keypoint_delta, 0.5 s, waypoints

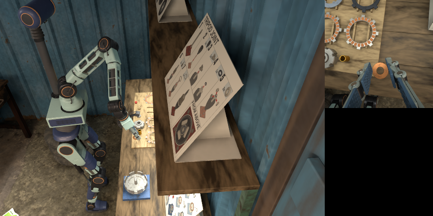R -185 1187 1137, 31 94 14, 40 0 -92, 34. Base. Camera 2135, -1 65 76, 100 2 0

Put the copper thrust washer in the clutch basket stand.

R500473366540498446482498458 B500500500
